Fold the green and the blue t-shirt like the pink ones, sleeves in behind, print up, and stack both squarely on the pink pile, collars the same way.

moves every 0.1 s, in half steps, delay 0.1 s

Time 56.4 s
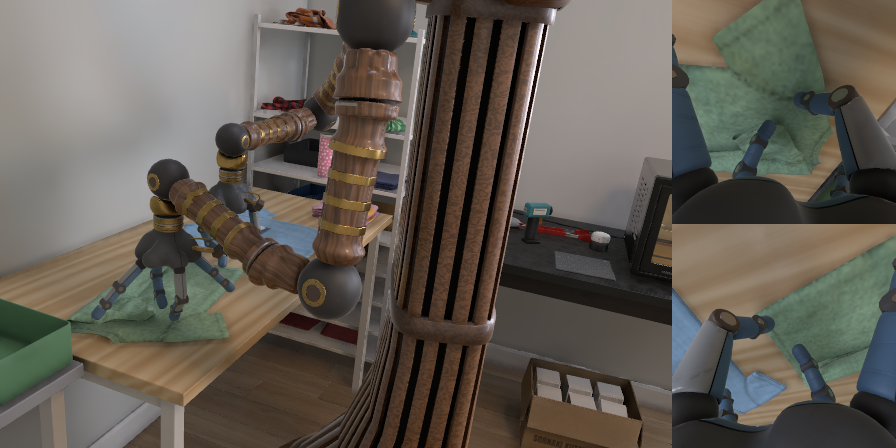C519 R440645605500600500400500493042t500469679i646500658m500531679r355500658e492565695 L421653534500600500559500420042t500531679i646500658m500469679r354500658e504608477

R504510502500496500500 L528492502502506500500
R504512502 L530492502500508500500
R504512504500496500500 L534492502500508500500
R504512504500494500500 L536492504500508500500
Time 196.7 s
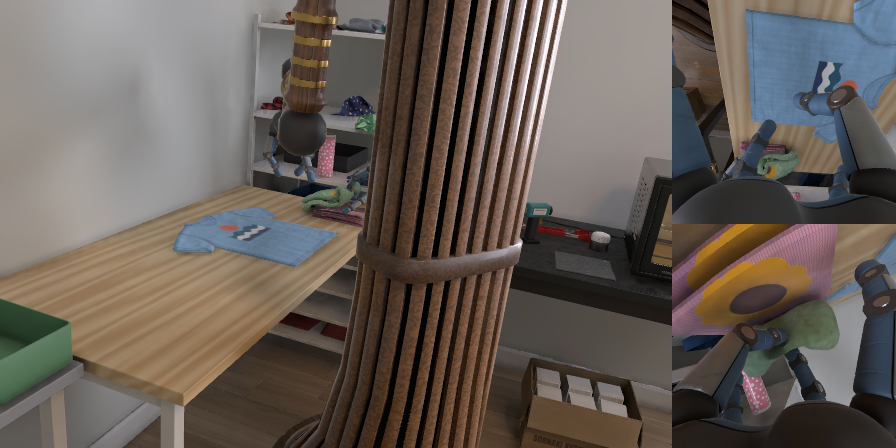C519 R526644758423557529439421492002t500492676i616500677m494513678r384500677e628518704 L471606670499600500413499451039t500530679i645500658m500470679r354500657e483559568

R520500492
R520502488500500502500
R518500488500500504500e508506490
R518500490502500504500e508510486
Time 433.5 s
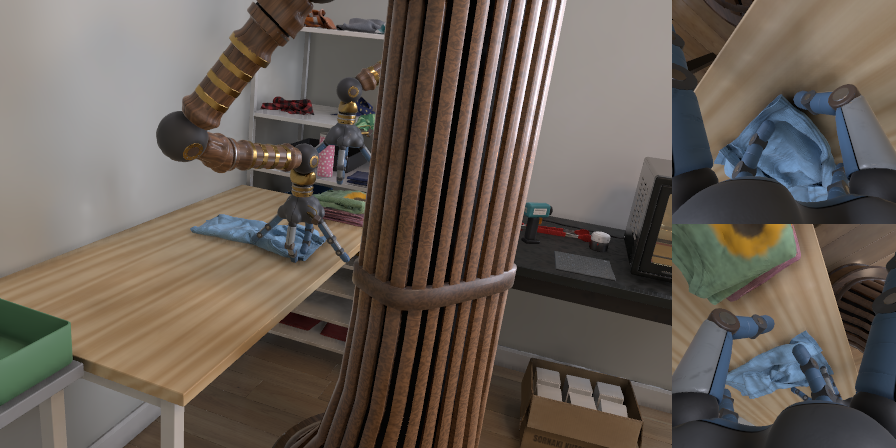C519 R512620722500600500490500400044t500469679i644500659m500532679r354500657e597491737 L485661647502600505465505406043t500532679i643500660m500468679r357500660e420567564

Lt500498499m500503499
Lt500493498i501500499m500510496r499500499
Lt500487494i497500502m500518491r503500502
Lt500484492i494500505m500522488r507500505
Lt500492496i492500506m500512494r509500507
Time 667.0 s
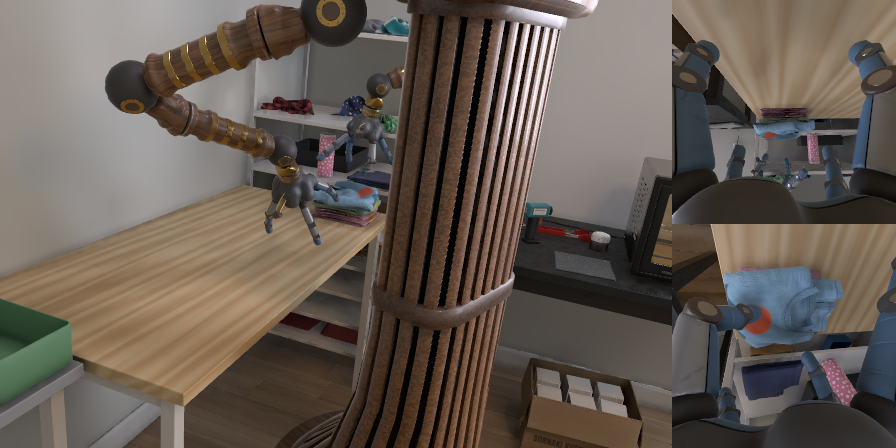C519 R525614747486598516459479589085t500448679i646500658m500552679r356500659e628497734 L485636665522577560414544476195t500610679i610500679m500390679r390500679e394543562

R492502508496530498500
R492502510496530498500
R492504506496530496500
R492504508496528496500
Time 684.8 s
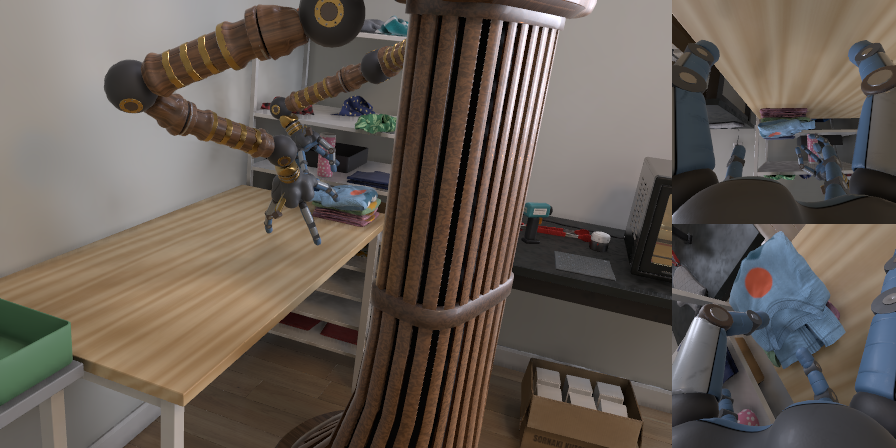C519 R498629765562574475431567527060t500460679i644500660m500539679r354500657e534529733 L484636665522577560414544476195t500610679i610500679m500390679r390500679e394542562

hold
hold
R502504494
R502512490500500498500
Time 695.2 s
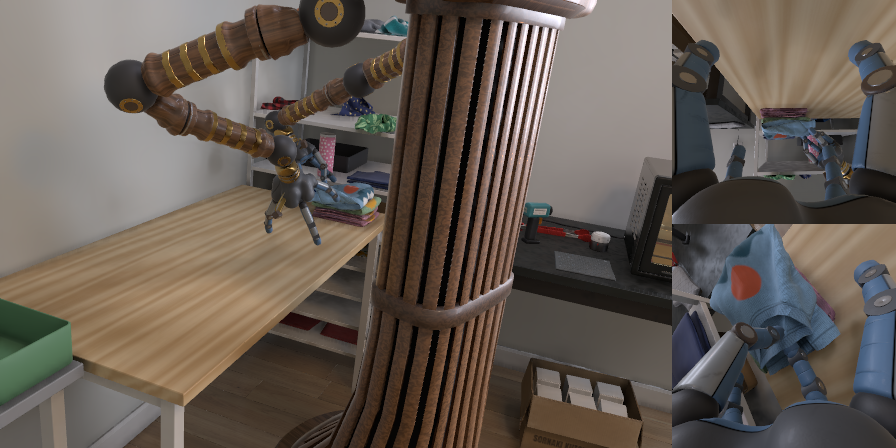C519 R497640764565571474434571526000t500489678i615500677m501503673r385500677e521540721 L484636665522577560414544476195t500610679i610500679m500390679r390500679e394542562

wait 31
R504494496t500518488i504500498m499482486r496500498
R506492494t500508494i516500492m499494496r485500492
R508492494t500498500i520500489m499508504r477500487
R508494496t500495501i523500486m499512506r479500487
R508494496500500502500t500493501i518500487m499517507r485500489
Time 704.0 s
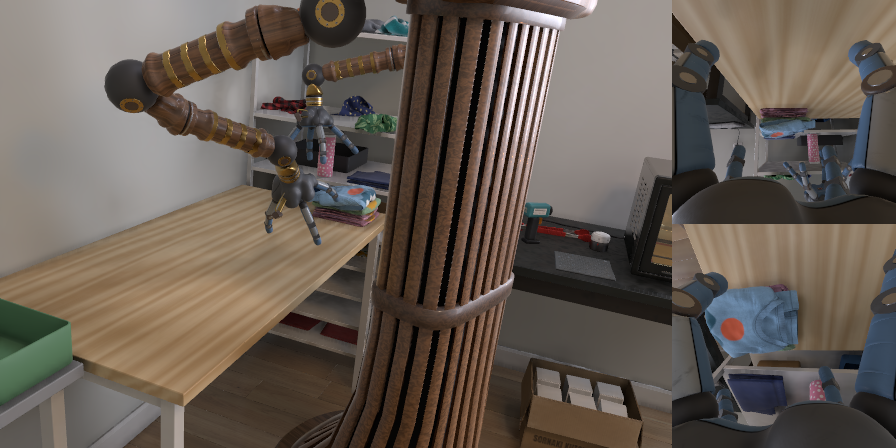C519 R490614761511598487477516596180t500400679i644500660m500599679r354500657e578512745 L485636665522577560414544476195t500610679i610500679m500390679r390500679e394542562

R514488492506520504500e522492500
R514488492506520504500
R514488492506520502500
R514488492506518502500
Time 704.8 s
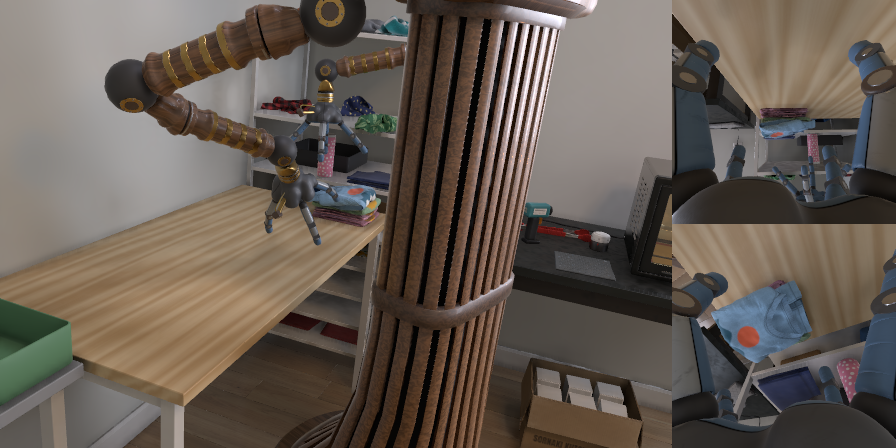C519 R496609759504600493508506600180t500400679i644500660m500599679r354500657e591508745 L484636665522577560414544476195t500610679i610500679m500390679r390500679e394542562

R514490492504518502500e516492498
R512492492504516502500e516492498
R512492494504514502500e514496498
R514492494504514502500e512496498
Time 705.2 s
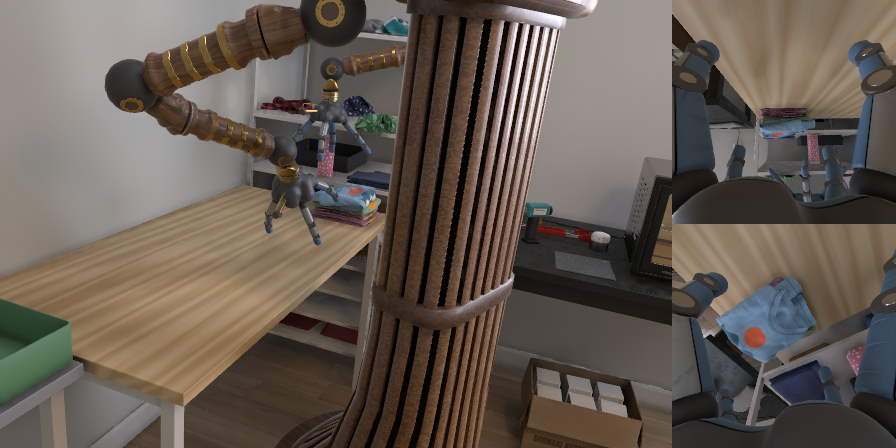C519 R499608758502600497520503598180t500400679i644500660m500599679r354500657e596506744 L485636665522577560414544476195t500610679i610500679m500390679r390500679e394542562

R512490494504514502500
R510492494504514502500
R510494494504512502500
R506494496
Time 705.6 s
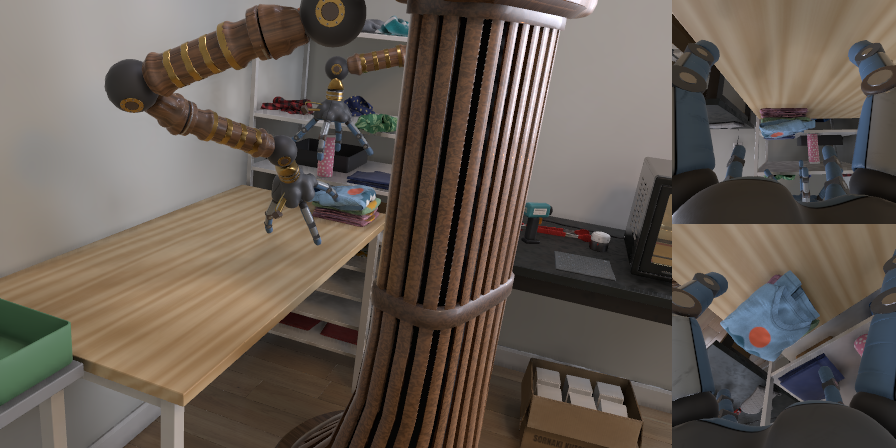C519 R502606758500600500531500595180t500400679i644500660m500599679r354500657e600505744 L485636665522577560414544476195t500610679i610500679m500390679r390500679e394542562

hold
hold
hold
R486500494500500498500t500494500m500507500
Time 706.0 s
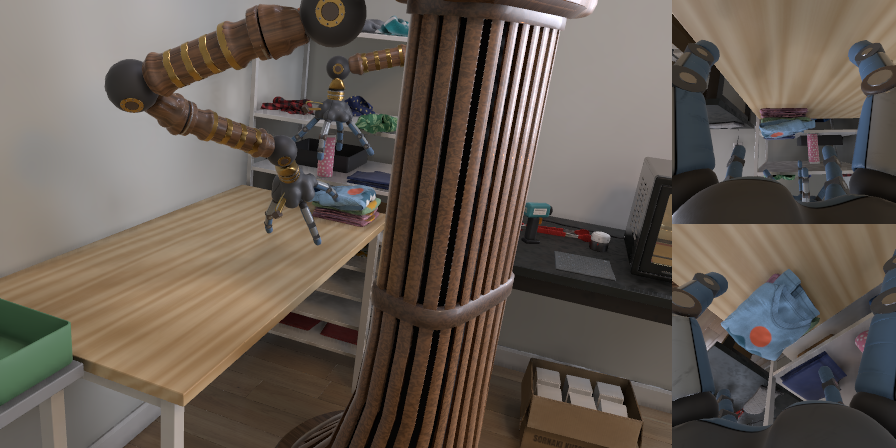C519 R502606758500600500532500595180t500400679i644500660m500599679r354500657e601505743 L484636665522577560414544476195t500610679i610500679m500390679r390500679e394542562

R474500490502502494500t500493500m500511499
R466500486504504492500t500493500m500509500
R462500486504502492500t500495500
R460500486504502494500
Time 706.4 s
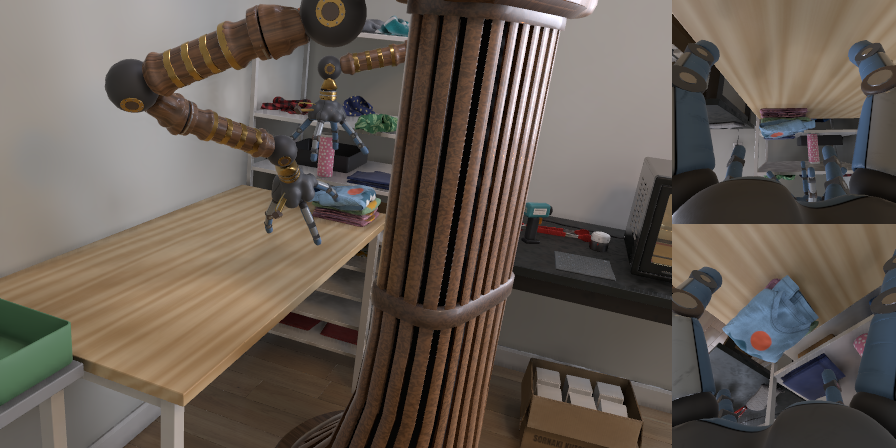C519 R496607756504600502534497594196t500393679i644500660m500610679r354500657e594505745 L484636665522577560414544476195t500610679i610500679m500390679r390500679e394542562

R458500485504504494500e434496507
R458500483504504492500
R454500481504502490500
R452502483504502490500
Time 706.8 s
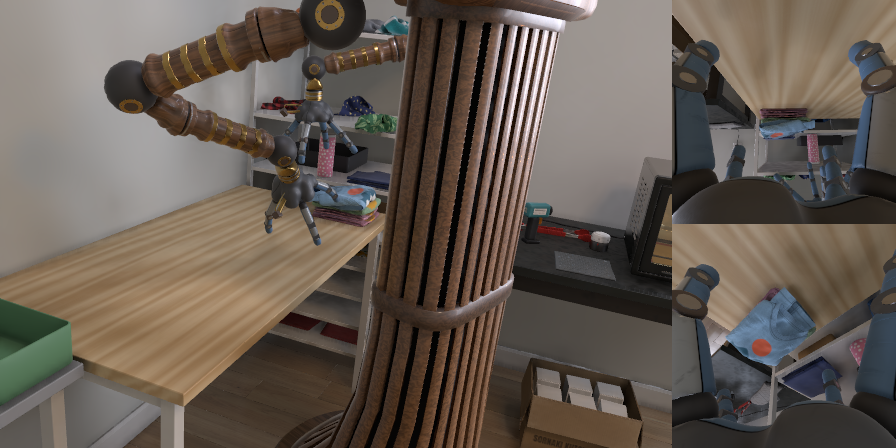C519 R487607754510599504536493593196t500390679i644500660m500610679r354500657e581505746 L484636665522577560414544475195t500610679i610500679m500390679r390500679e394543562

R452506481504502492500
R452508481504504492500
R452508481504504490500e418510489
R452510481504504490500e416506487
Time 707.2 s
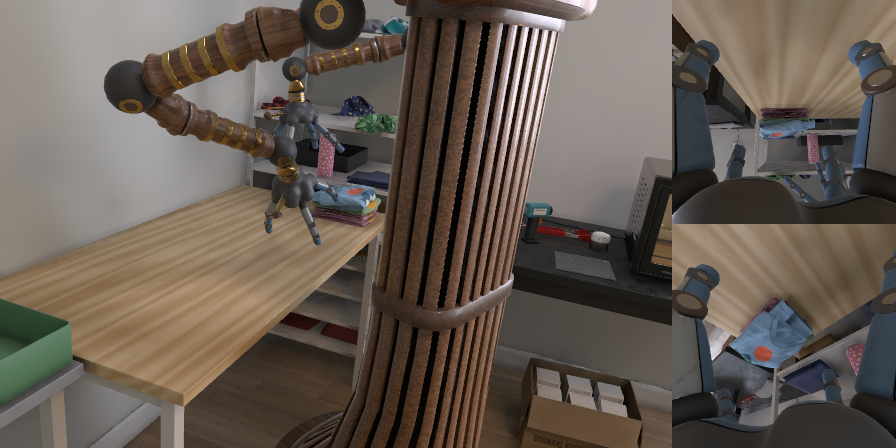C519 R476609750517598506537488592196t500390679i644500660m500610679r354500657e566506746 L484636665522577560414544476195t500610679i610500679m500390679r390500679e394543563

R452514481506504490500
R452518479506502490500
R452514481506502492500
R454518481504504492500
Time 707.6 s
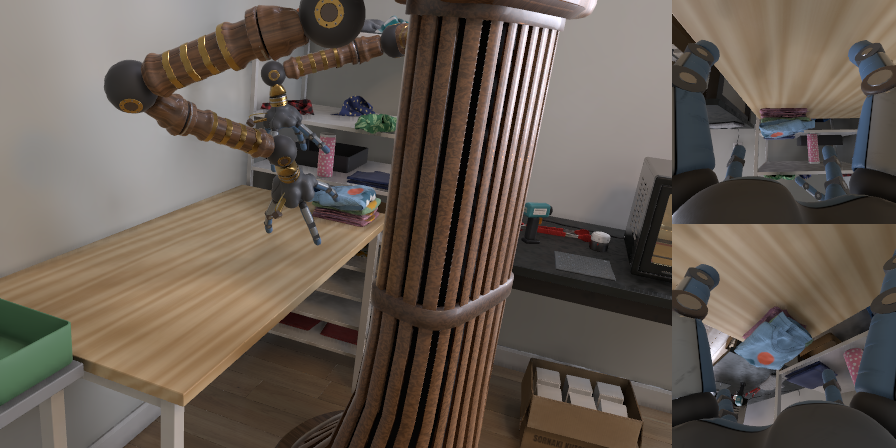C519 R466612747525596509538482590196t500390679i644500660m500610679r354500657e548508742 L484636665522577560414544476195t500610679i610500679m500390679r390500679e394543562

R456520481504504490500
R458522481504502490500e418518465
R460524482506502492500
R462522482506502492500
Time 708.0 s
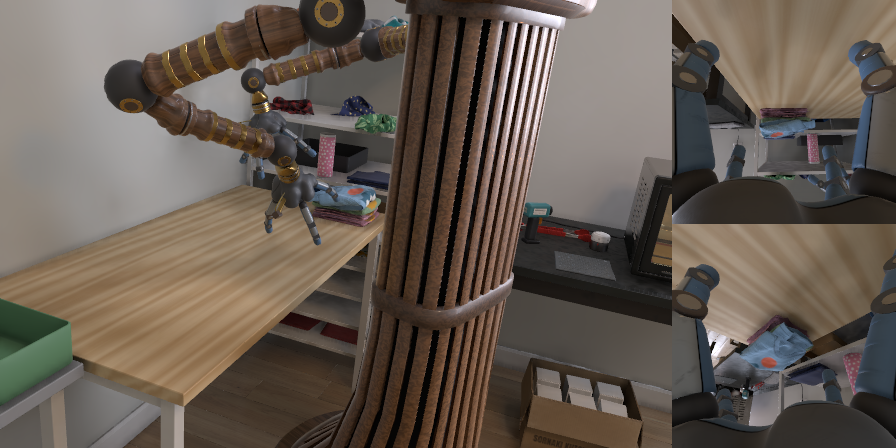C519 R456617743533594510539476589196t500390679i644500660m500610679r354500657e532512736 L484636665522577560414544476195t500610679i610500679m500390679r390500679e394542562

R464524482504504492500
R464524484504504492500
R466522486504502494500
R470520486504502494500
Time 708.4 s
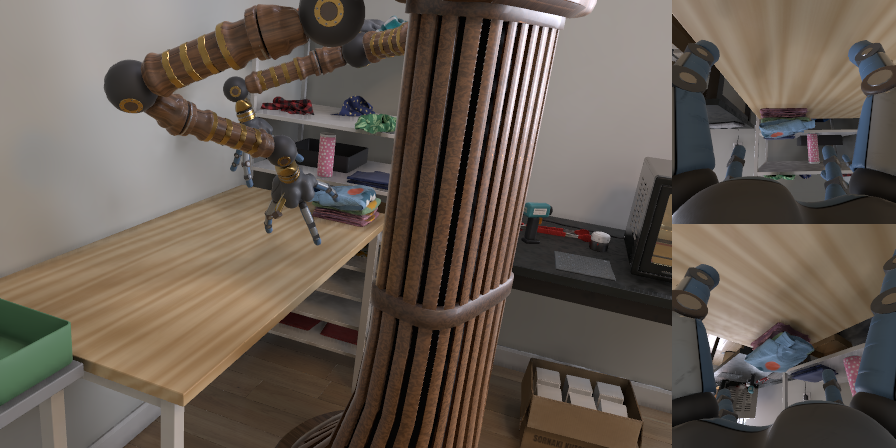C519 R448623740540591512540471587196t500390679i644500660m500610679r354500657e518518728 L484636665522577560414544476195t500610679i610500679m500390679r390500679e394542562

R474520486504502494500
R474518486504500494500
R478516488504500496500
R490508494
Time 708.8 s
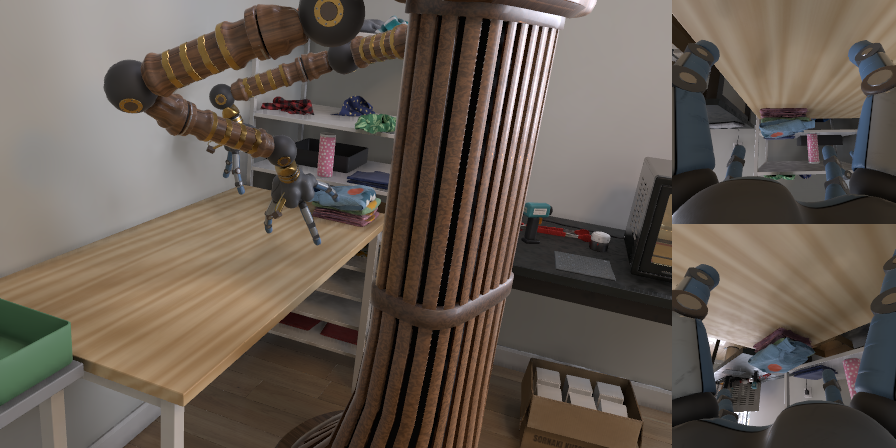C519 R441628737545588513540467586196t500390679i644500660m500610679r354500657e507523719 L484636665522577560414544476195t500610679i610500679m500390679r390500679e394542562

R500500498
hold
R504498500500500500500
hold
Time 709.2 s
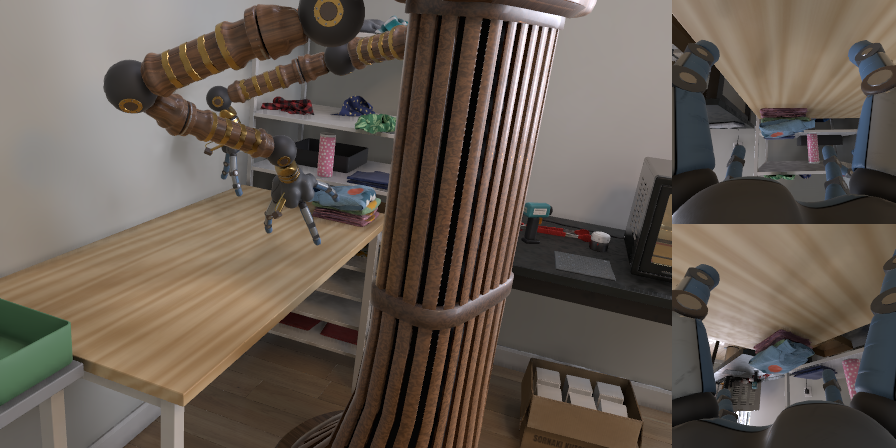C519 R441628737545588514540466585196t500390679i644500660m500610679r354500657e505524716 L484636665522577560414544476195t500610679i610500679m500390679r390500679e394542562

hold
hold
hold
hold
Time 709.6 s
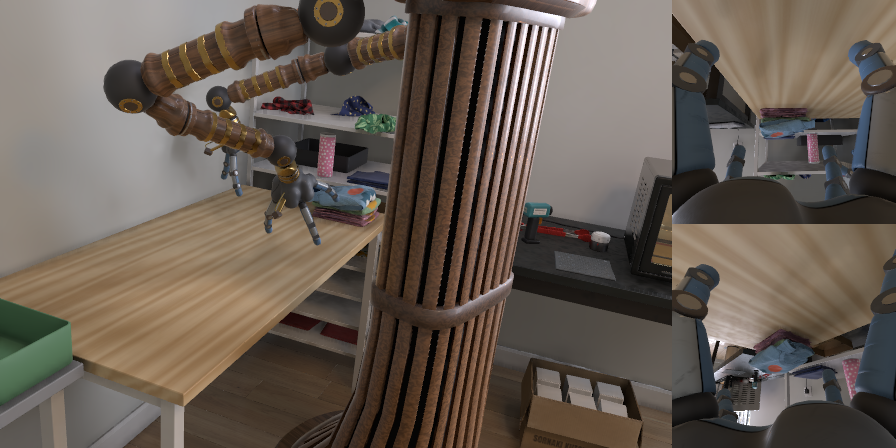C519 R441629737545588514540466585196t500390679i644500660m500610679r354500657e505524716 L484636665522577560414544476195t500610679i610500679m500390679r390500679e394542562

R502498498
hold
hold
hold
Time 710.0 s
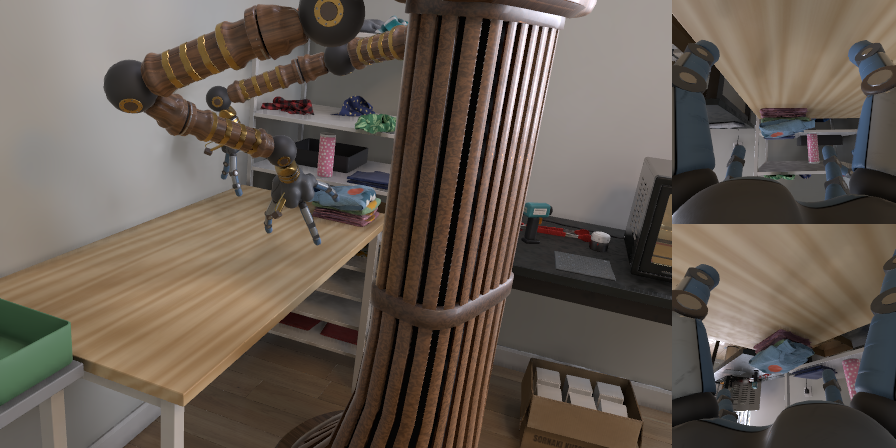C519 R440629737545588514540466585196t500390679i644500660m500610679r354500657e505524716 L484636665522577560414544476195t500610679i610500679m500390679r390500679e394542562

done
